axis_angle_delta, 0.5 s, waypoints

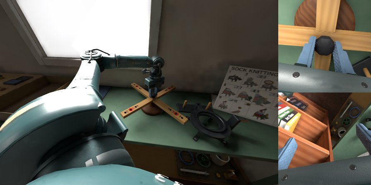R 399 -257 405, 0 0 -100, 0 100 0, 110. L 447 391 115, 0 0 -100, 99 -13 0, 32. Base. Head 52 36. Camera 83 69 479, 49 64 -59, 79 -61 0

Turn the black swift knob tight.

right position: 0.0 0.0 0.0
left position: -0.2 -0.1 0.0; rotation: -0.01 -0.01 -1.00 66.1; gripper: 0.0
